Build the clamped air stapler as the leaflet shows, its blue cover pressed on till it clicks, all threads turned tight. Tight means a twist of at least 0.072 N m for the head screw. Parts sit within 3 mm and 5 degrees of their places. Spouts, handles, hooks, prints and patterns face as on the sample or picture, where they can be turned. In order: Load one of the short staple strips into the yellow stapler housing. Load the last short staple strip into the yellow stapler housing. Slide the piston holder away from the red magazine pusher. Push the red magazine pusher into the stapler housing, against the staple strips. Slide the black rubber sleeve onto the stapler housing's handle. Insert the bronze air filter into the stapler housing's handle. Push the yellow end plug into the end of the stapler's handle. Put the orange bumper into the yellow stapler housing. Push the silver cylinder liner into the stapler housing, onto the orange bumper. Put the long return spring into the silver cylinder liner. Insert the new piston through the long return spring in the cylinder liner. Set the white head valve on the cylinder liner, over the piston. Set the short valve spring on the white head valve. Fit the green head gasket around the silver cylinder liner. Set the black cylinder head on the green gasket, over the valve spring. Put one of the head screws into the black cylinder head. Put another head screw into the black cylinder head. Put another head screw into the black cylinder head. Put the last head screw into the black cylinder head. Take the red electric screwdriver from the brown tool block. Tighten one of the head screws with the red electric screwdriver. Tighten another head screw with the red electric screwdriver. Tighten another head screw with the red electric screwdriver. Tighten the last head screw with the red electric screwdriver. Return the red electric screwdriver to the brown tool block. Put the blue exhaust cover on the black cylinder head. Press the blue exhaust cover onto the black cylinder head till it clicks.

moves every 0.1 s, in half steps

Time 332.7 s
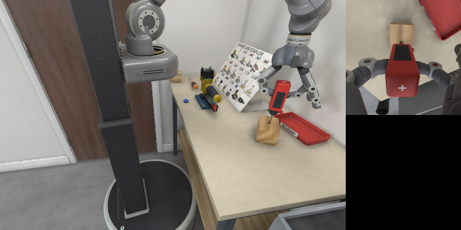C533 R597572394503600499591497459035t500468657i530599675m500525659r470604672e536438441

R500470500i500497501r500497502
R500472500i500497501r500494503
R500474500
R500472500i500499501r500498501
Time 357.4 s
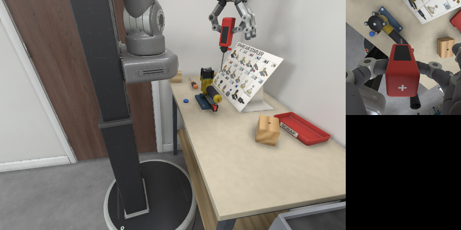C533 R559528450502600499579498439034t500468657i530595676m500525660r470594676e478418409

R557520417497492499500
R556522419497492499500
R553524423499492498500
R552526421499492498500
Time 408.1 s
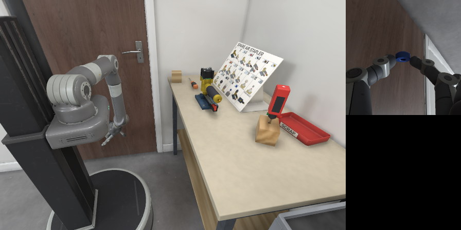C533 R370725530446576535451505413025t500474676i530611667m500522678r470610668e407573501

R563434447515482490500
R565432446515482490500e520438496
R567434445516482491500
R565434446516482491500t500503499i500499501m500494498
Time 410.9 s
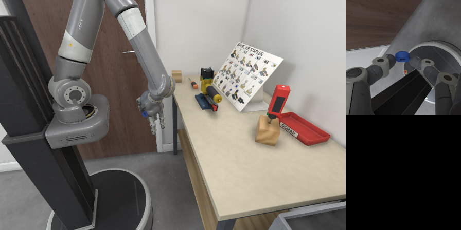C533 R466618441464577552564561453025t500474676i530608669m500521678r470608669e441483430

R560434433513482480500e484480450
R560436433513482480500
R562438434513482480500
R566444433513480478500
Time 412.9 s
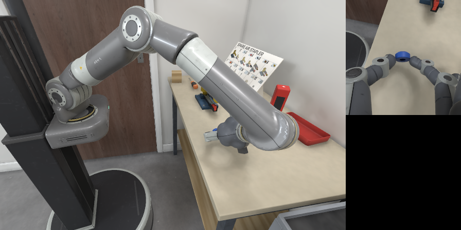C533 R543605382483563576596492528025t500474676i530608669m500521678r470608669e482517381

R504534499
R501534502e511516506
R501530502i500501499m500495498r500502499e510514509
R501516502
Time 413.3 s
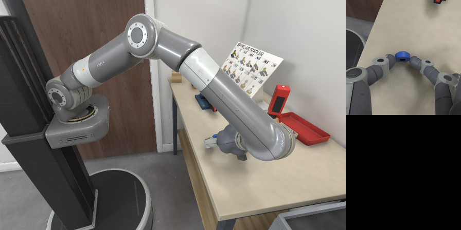C533 R543612382483563576595491529025t500474676i530609669m500521678r470609668e484521380

hold
R499498498499502498500
R500500500
R500500500500500500500
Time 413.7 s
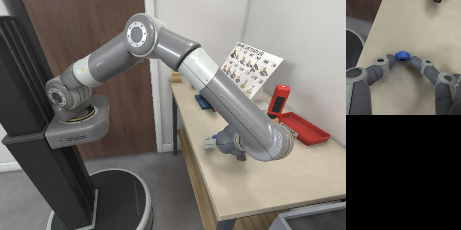C533 R543612382484563576596491528025t500474676i530609669m500522678r470610668e484521381

hold
R500500500
hold
R500504500
R500508500503500501500
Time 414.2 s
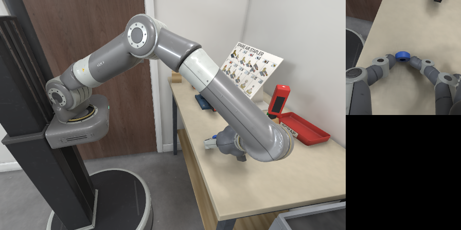C533 R543613382484563576596491528025t500474676i530609669m500522678r470610668e485521380

R500510500
R499508498
R498504501502500499500
hold
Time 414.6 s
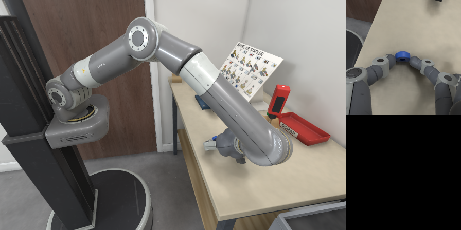C533 R543614382483562577596491528025t500474676i530609669m500522678r470610668e485523379

R500500500
hold
Rt500502500m500496499
Rt500501500m500499500
Rt500499500m500501500
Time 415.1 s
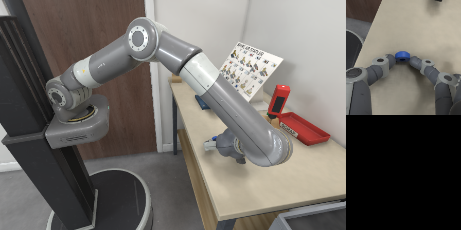C533 R543614382483562577596491528026t500473676i530609669m500522678r470610668e485523379

Rt500498500m500502500
Rt500496500m500503500
Rt500495500m500504500
Rt500495500i500507495m500508500r500507495
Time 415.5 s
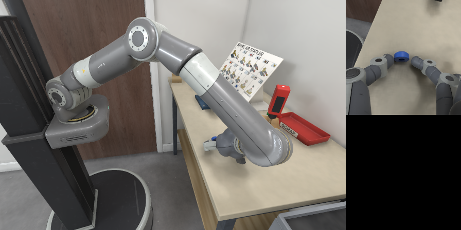C533 R543614382483562577596491528033t500469676i530610668m500526678r470610668e485523379

Ri500511492r500511493
Ri500512491r500511492
Rt500498499i500509493r500508494
hold
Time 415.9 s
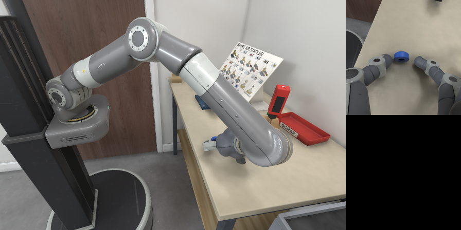C533 R543614382483562577596491528042t500467676i530623659m500531678r470623659e485523379

Rr500503497
Ri500501499r500501499
Rr500501499
Ri500501499r500504497
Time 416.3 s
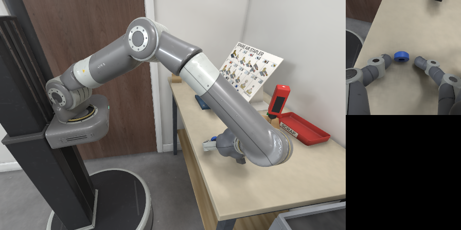C533 R543614382483562577596491528043t500466676i530624658m500532678r470622659e485523379

R500500500498500501500t500501500r500503497
R499498503493500499500
R499494503485500495500
R498490505475500493500
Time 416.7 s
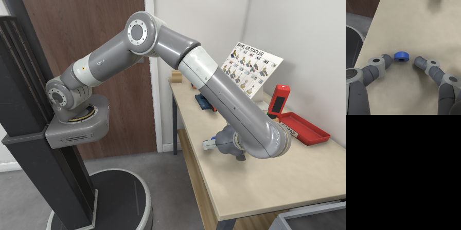C533 R543614382484566573595491528042t500466676i530625657m500532678r470625657e484520382

R496488506468502491500
R496488506464502491500
R496490506463502489500
R497492508463500489500
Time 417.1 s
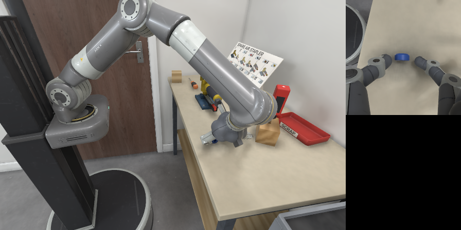C533 R542612383492585552595491529042t500466676i530625657m500532678r470625656e478508396

R497492508461500490500e465456579
R497494508461502490500
R497494510463502489500
R497496508461500490500
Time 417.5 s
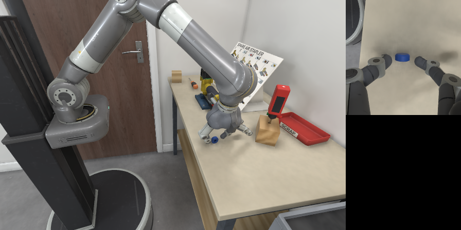C533 R542611384500597526595492530042t500467676i530625657m500532678r470625656e470499412

R497498510461500490500
R498498512463502489500
R497500510461502490500
R497502508461502490500
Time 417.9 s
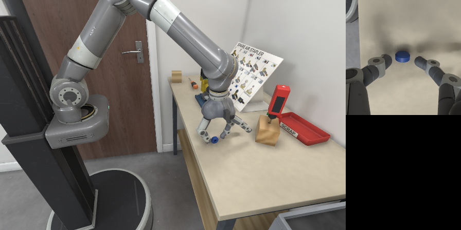C533 R542611385509600498595492531042t500467676i530625657m500532678r470625656e461494426

R497502510461502490500e466504582
R497502510461502488500e469514590
R497504510461502488500e471524594
R497506510463504489500e474538597
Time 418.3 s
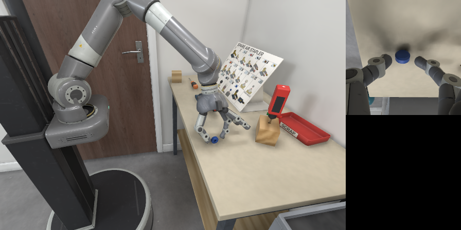C533 R541611386518594471595492531042t500467676i530625657m500532678r470625656e454496444

R499506507461504490500
R497508508461502490500
R497508510461502490500
R499508507466502490500
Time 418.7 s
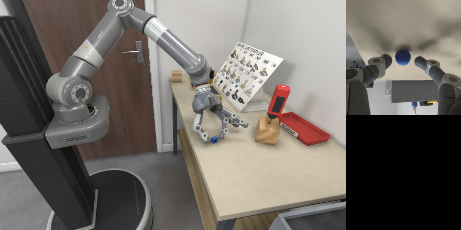C533 R541612388524581446595492531042t500467676i530625657m500532678r470625656e448509465

R500508506468502491500
R499508503476502494500
R499506503485502495500
R498502501492500497500
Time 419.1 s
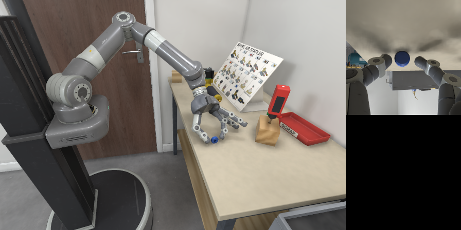C533 R541613388527571435595492531042t500467676i530625657m500532678r470625656e445523479

hold
hold
hold
R500504500501500502500
R500506500499500503500t500503500m500495500
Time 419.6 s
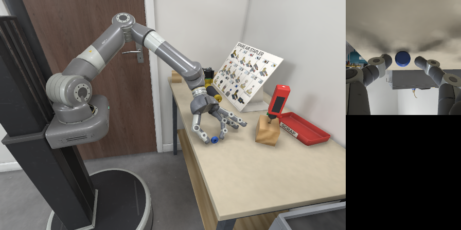C533 R541613388527570434595492531042t500467676i530625657m500532678r470625656e445524480

R500504500499500503500t500504500
Rt500504500m500495500
Rt500504500m500495500
Rt500504500m500495500
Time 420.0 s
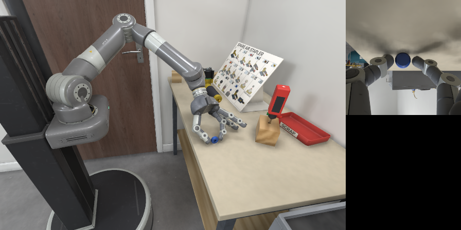C533 R541614388526570434595494531032t500471675i530625657m500526678r470625656e445525480

Rt500504500m500495500
Rt500504501m500495500
Rt500501500m500498499r500499501
Rt500503499i500496504m500494498r500495504
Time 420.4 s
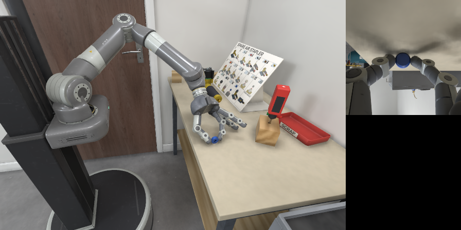C533 R541614388526570434595494531027t500473676i530625657m500523679r470625657e445525480

Ri500493506r500493506
Rt500504499i500493506m500493498r500493506
Ri500493506r500492506
Ri500493505r500492506
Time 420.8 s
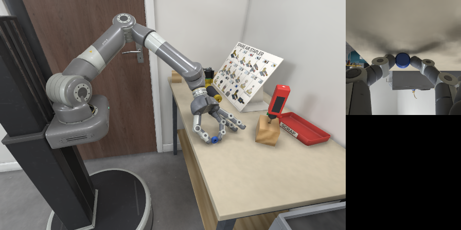C533 R541614388526570434595494531026t500473676i530618663m500522678r470617663e445525480

Rt500504499i500495504r500492506
Rr500492505
R500498500t500505498i500497502m500492497
R500484500t500507498i500498501m500490497r500494503
